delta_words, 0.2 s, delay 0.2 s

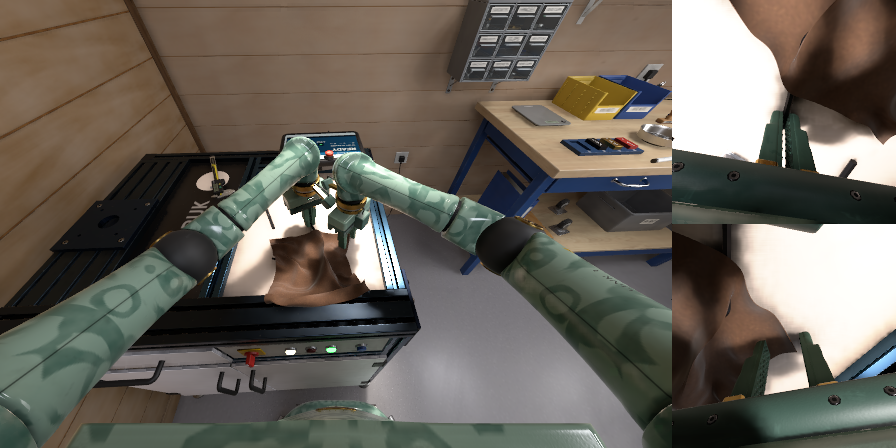R 30 475 365, -2 100 -2, 60 3 80, 34. L -75 474 426, -1 100 0, -86 -1 -51, 5. Base. Head 0 49. Camera 1388, 0 75 66, 100 0 0

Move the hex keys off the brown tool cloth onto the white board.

R down 2 near 2 tipaway 0 close 3 L right 0 tipaway 0 close 4 B500500500 E500500
